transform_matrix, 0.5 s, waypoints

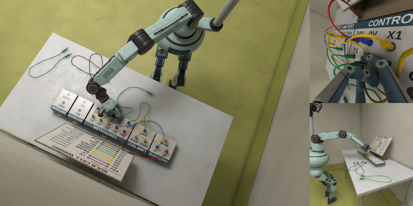R 578 -325 66, 52 62 -59, -40 -44 -81, 20, tips 0 28 101, 9 1 147, -17 4 148. Base. Camera 933 -254 1531, -31 8 -95, -9 99 11
matrix: 0.756 -0.396 0.520 0.578 -0.654 -0.436 0.618 -0.325 -0.018 -0.808 -0.589 0.066; gripper: 0.020; thumb: 0.000 0.028 0.101; index: 0.009 0.001 0.147; middle: -0.017 0.004 0.148
base: 0.000 0.000 0.000

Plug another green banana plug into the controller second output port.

matrix: 0.756 -0.397 0.519 0.564 -0.654 -0.438 0.617 -0.342 -0.017 -0.806 -0.591 0.064; gripper: 0.018; thumb: 0.000 0.028 0.100; index: 0.006 0.005 0.147; middle: -0.013 0.008 0.147
